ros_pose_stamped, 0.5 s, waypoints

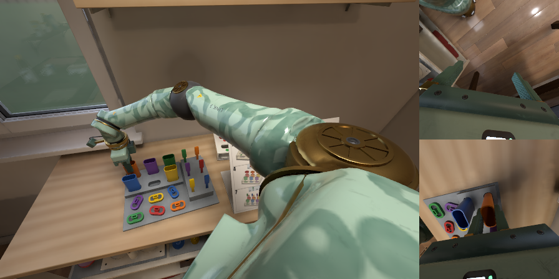R 596 -220 893, 0 0 -100, 80 -60 0, 24. L 323 430 798, 0 0 -100, 0 100 0, 110. Base. Head -54 43. Camera 102 -67 1416, 43 -60 -68, -81 -58 0
right_pose: {position: {x: 0.5963, y: -0.2198, z: 0.8928}, orientation: {x: 0.894, y: 0.448, z: 0.002, w: 0.000}}
right_gripper: {position: 0.0238}
left_pose: {position: {x: 0.3234, y: 0.4303, z: 0.7985}, orientation: {x: 0.000, y: -1.000, z: 0.000, w: 0.001}}
left_gripper: {position: 0.1100}
base: {forward: 0.0000, left: 0.0000, turn_left: 0.000}
head: {pan: -0.946, tilt: 0.746}

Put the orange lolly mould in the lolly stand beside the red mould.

right_pose: {position: {x: 0.5873, y: -0.2363, z: 1.0060}, orientation: {x: 0.896, y: 0.445, z: 0.000, w: 0.002}}
right_gripper: {position: 0.0000}
left_pose: {position: {x: 0.3232, y: 0.4303, z: 0.7985}, orientation: {x: 0.000, y: -1.000, z: 0.000, w: 0.000}}
base: {forward: 0.0000, left: -0.0001, turn_left: 0.000}
head: {pan: -0.945, tilt: 0.746}
